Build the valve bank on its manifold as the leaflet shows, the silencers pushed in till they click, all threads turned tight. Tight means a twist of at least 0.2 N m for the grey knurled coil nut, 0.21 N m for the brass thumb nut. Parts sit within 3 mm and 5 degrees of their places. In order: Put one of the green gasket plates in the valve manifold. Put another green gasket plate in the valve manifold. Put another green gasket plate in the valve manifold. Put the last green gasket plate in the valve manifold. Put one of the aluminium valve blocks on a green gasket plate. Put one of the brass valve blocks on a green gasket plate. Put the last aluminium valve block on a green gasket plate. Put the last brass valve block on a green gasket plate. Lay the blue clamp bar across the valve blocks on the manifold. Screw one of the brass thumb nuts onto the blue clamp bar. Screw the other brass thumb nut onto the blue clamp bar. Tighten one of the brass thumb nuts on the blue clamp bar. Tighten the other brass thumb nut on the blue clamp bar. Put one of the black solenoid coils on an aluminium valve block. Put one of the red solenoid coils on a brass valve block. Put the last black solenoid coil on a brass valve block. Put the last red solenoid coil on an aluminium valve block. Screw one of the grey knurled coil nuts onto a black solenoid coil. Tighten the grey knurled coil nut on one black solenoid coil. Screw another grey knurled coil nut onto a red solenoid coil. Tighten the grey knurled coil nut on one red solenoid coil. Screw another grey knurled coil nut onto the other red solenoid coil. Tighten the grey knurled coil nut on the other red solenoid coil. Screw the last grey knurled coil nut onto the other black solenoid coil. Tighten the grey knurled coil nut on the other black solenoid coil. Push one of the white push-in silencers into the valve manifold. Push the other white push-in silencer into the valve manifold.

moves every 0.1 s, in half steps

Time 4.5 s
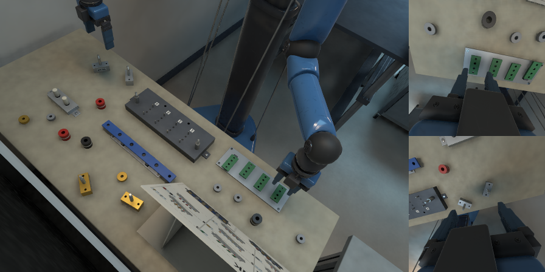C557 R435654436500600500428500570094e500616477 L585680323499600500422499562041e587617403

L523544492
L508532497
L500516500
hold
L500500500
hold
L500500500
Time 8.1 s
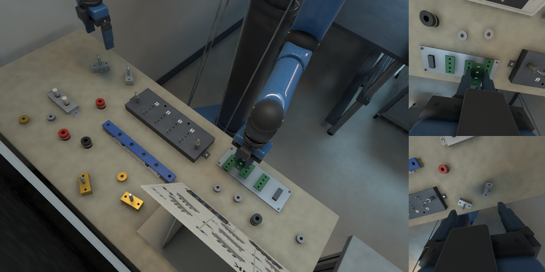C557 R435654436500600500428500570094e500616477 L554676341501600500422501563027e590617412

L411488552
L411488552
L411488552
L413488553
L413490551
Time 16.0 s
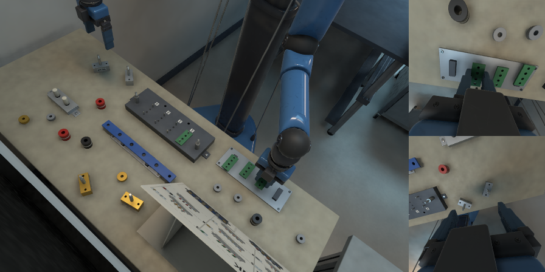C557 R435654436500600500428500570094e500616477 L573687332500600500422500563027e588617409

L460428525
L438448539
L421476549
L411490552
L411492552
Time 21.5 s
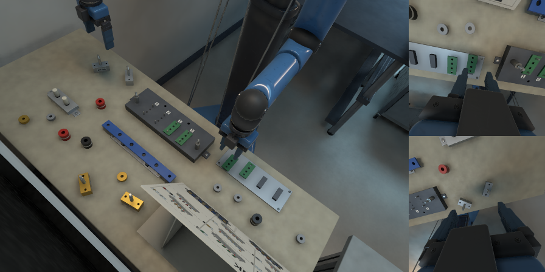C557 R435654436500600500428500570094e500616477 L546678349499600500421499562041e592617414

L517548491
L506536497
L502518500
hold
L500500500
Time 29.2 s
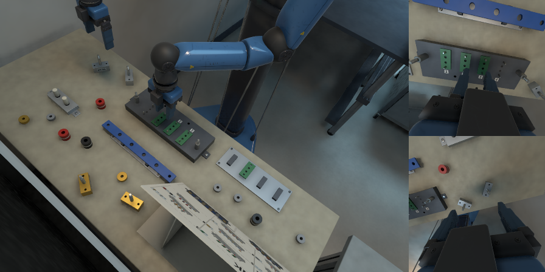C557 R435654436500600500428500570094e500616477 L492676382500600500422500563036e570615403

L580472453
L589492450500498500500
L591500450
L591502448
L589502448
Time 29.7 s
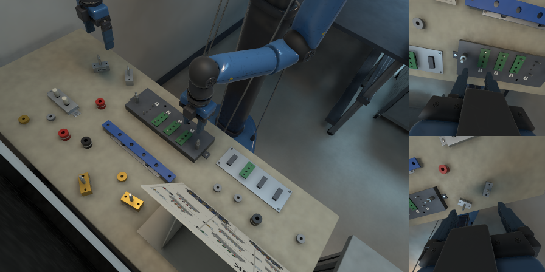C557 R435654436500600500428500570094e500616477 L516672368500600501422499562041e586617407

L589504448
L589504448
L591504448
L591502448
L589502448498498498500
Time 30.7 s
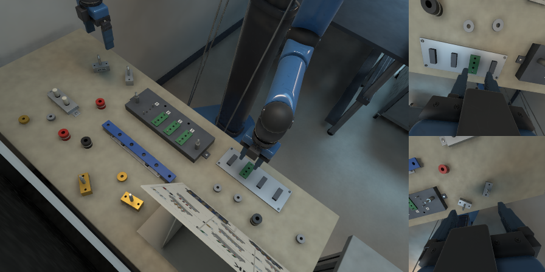C557 R435654436500600500428500570094e500616477 L561680343500600501421499562041e591616417

L513546491
L504532496
L502516500
hold
hold
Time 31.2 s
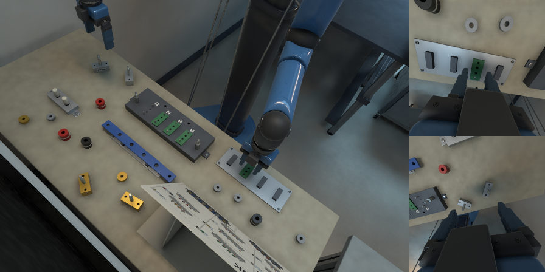C557 R435654436500600500428500570094e500616477 L562686342500600500421500562041e591617416

hold
L500500500
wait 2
L500512498500502500500
L500526498
L500526498500502500500
L500520500
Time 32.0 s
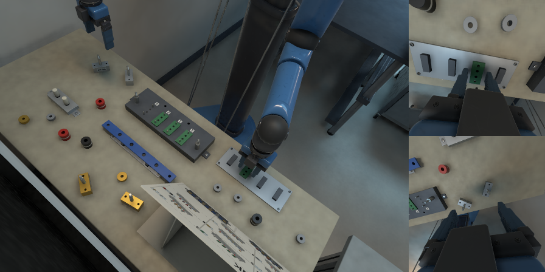C557 R435654436500600500428500570094e500616477 L562691342500600500422500563041e590617415

L500510500
hold
hold
L500500500500500500476
hold
hold
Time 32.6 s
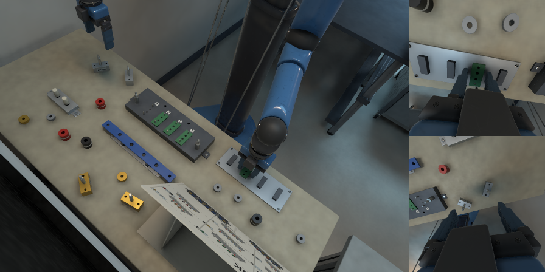C557 R435654436500600500428500570094e500616477 L562692342500600500422500563035e590617414

L500500500
hold
hold
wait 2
R516508497500480500460 L500478500
R532518497500456500460 L498450502
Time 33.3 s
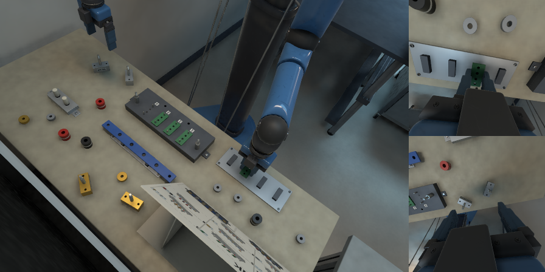C557 R437655436500600500421500561094e502616477 L562689341500600500422500563027e590617415

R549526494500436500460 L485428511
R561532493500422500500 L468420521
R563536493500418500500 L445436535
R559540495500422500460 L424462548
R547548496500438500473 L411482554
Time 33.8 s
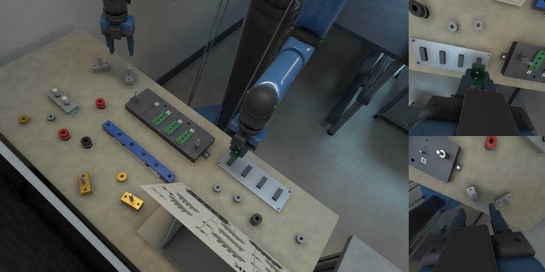C557 R453665434499600501400500494054e512617485 L548673350501600500422501563027e593616416

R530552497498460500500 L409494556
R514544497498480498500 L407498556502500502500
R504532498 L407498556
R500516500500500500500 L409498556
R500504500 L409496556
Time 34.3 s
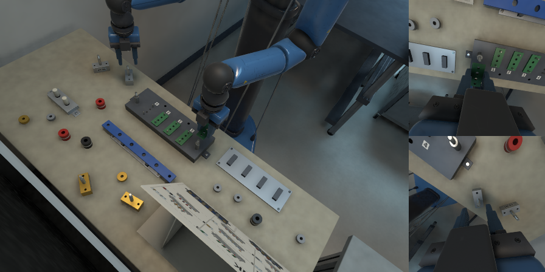C557 R456674434500600500402500481041e515617487 L523672365501600500422501563027e590617410

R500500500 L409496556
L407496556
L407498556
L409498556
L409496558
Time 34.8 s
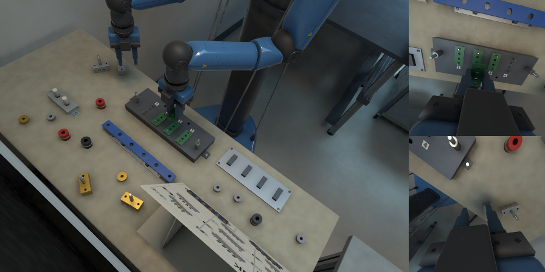C557 R456674434500600500402500481041e515617487 L498671380501600500422501563027e576616404

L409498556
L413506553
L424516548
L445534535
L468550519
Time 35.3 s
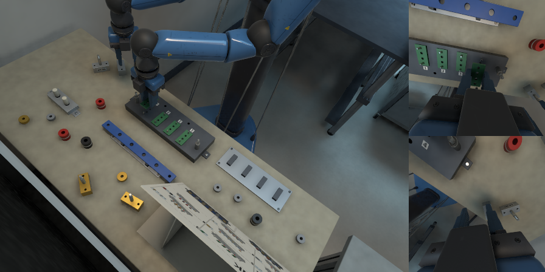C557 R456674434500600500402500481041e515617487 L479675392501600500422501563027e558612403

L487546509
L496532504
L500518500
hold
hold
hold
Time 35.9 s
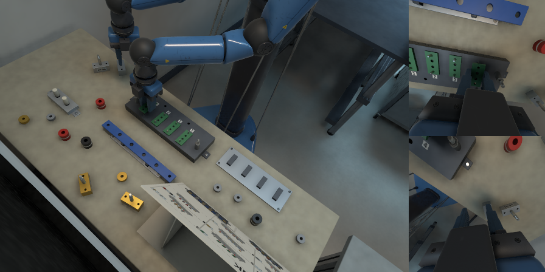C557 R456674434500600500402500481041e515617487 L477683393500600500422500563027e555611403

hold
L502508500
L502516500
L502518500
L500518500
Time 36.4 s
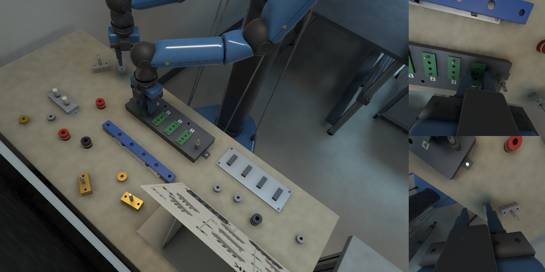C557 R456674434500600500402500481041e515617487 L478686393500600500422500563027e555611403

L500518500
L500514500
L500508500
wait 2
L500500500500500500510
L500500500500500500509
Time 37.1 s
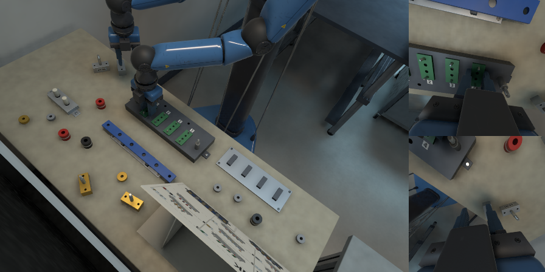C557 R456674434500600500402500481041e515617487 L477689393500600500422500563027e554611403

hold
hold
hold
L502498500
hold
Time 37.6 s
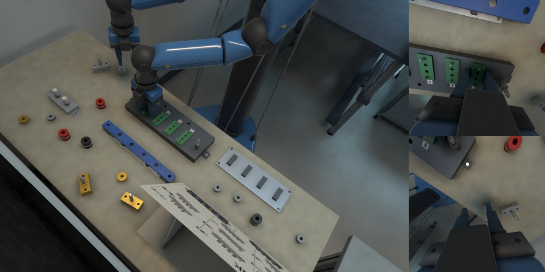C557 R456674434500600500402500481041e515617487 L477689393500600500422500563036e554611403

hold
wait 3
R489492513500496500500 L500476500
R476484526500494500500 L508456497
R466474539500492500500 L538456483500502500500
R462472549500490500500 L569466470
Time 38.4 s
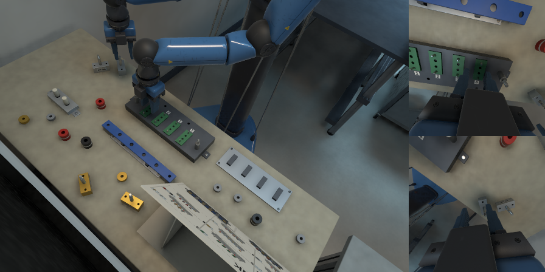C557 R451671439500600500403500477041e515617487 L481682391500600500423500563036e560612403

R470494542500492500500 L588480462500502500500
R479520528 L596492456500504498500
R489530515502498502500 L598500454500504498500
R496524504 L598502456
R500512500 L596500456498504500500
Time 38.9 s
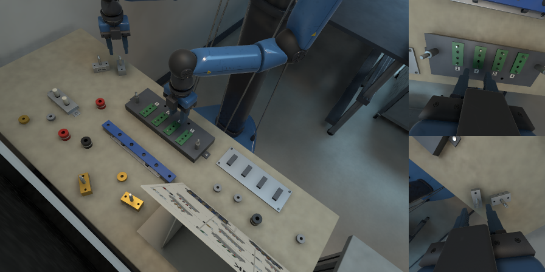C557 R446674446500600500404500473041e515617486 L506679380500600501424499565036e582617406

R502504500500500500500 L596500456
L598500458500502498500
L596500458500504498500
L596500456
L594500456498502498500
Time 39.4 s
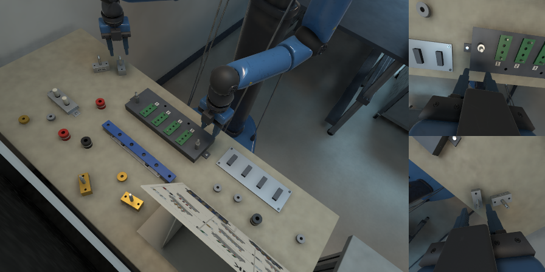C557 R446675446500600500404500473041e515617486 L533679368500600501426499568036e597616415

L586500459498502498500
L575500466498504500500
L556500475
L536500483
L517500493
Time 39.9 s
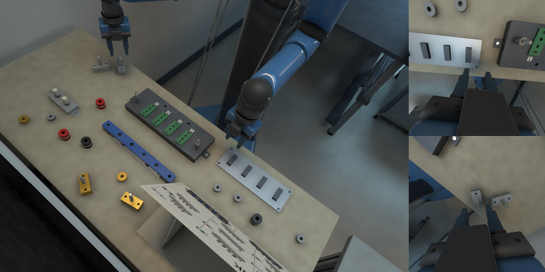C557 R446675446500600500404500473041e515617486 L550678360499600500428499569036e599615423

L506500499
hold
hold
R498516500
R498536500
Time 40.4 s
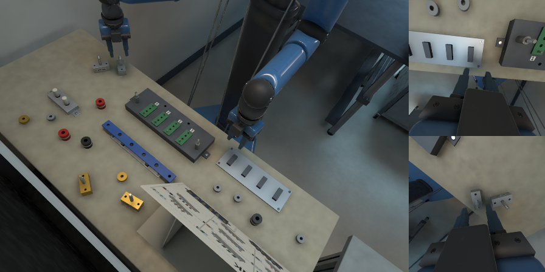C557 R446676446500600500404500473041e515617486 L551679360500600500428500569036e600615424

R498550500
R498556500
R500556500
R500552500
R500540500 L500500500
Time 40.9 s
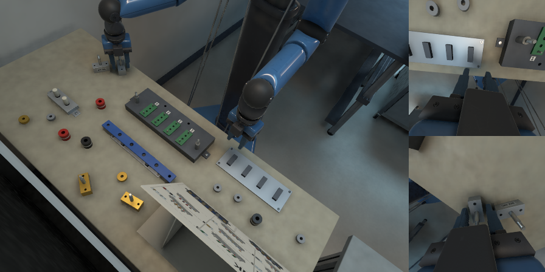C557 R445692446500600500404500473041e513617485 L551679360500600500428500569036e600615424

R500526500
R500512500
hold
hold
R500498500500498500475
R500500500
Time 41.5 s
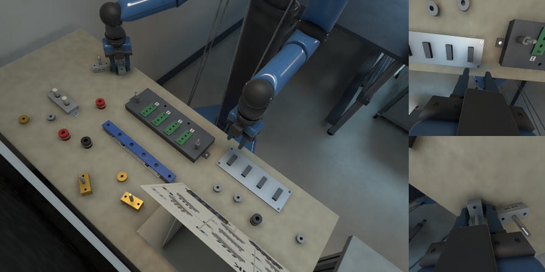C557 R445695446500600500404500472041e513617484 L551679360500600500428500569036e599615423

hold
hold
R500500500
hold
hold
hold
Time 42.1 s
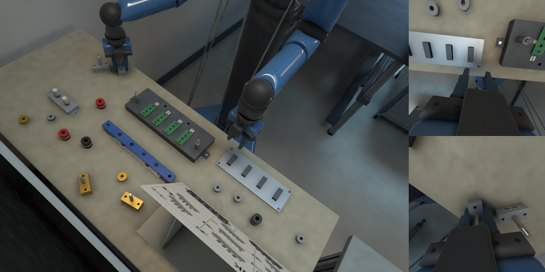C557 R445695446500600500404500472027e513617484 L551679360500600500428500569036e599615424

R500476500
R502450498500502500500
R509426489500504500500
R520412476500508500500
R538424455500516498500
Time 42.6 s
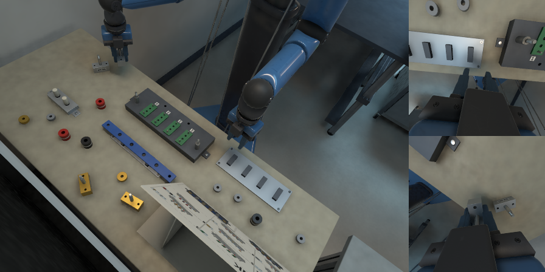C557 R447680443499600500403499475027e515617486 L551679360500600500428500569036e599615423

R552446436500522498500
R561470423500526500500
R565490417498528500500
R568498416498530498500
R567500418498530498500
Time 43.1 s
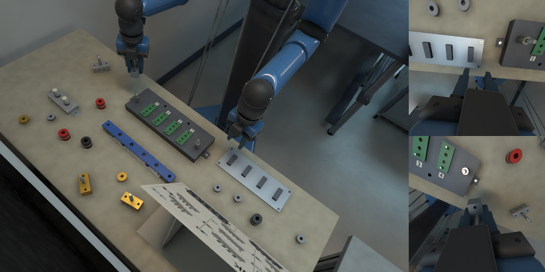C557 R464672423499600500400499500027e513617486 L551679360500600500428500569036e599615423

R567500418500530498500
R568500416500530498500
R568500414498528498500
R568500416498528500500
R570498416498530500500
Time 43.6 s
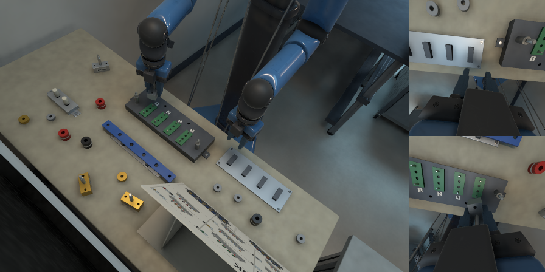C557 R483673400499600500404499527027e508617476 L551679360500600500428500569036e599615424

R570498416498530498500
R568500416500530498500
R568500416500530500500
R568498416498528500500
R565502419498528498500
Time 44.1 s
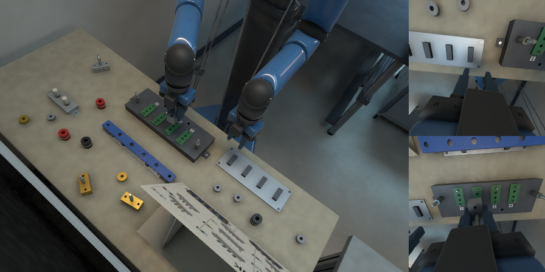C557 R503673375500600500416499555027e508613457 L551679360500600500428500569036e599615424

R552520436498522498500
R534536457498514500500
R518538479500508500500
R507530495
R500516500
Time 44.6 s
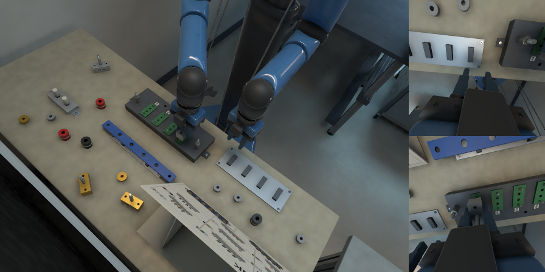C557 R510681367500600500422500563027e510609446 L551679360500600500428500569036e600615424

hold
hold
hold
hold
R500508498
R498516498
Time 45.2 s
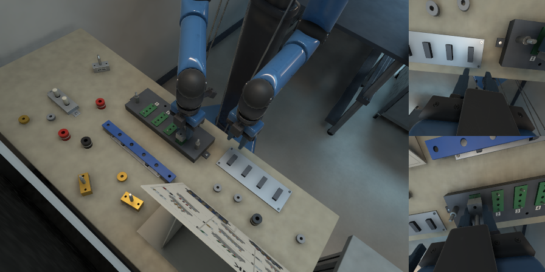C557 R510682367500600500422500563027e510609446 L551679360500600500428500569036e599615424

R498516498
R500514500
R500512500
R500510500
R500506500
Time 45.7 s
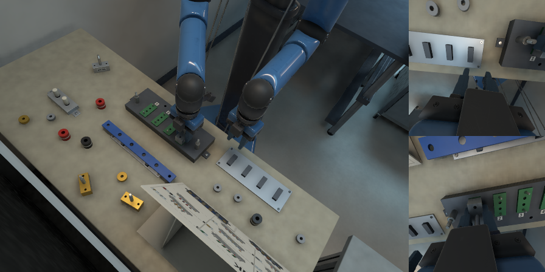C557 R510687367500600500422500563027e510609445 L551679360500600500428500569036e599615424

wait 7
R500500502500500500510
R500498502500500500509
hold
hold
hold
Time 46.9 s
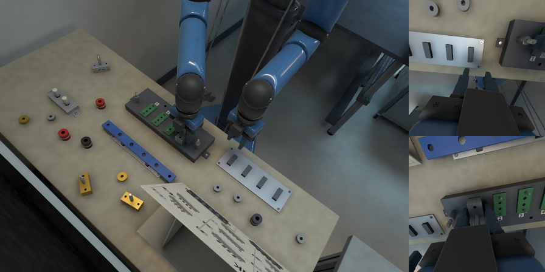C557 R509687367500600500422500563037e510609445 L551679360500600500428500569036e599615424

hold
hold
hold
R500500498
hold
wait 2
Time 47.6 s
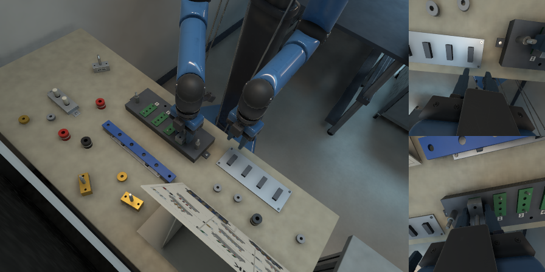C557 R509687367500600500422500563036e510609445 L551679360500600500428500569036e599615424

R500478502 L487492485500486500500
R498454502 L475484466500470500500
R493432505 L466478453500460500500
R485418511500502500500 L462476449500456500500
R470418523 L469480459500464500500
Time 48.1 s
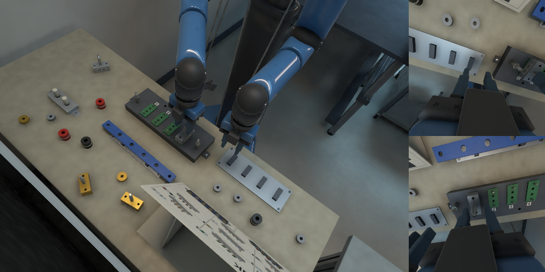C557 R508672368500600499423500563036e509610448 L544674351500600500412500547036e593617415

R455428536 L480486474500476500500
R441448549 L491492489500488500500
R431468558502502500500
R424488562
R422500563500502500500
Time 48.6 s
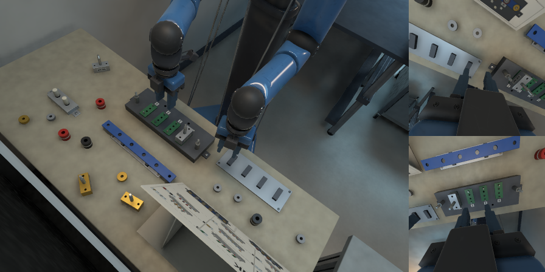C557 R491660381500600499423500564036e506614459 L542673347500600500407500536036e590617411

R422504563500502500500
R422504561502502500500
R427510558
R433518554502502502500
R448532542
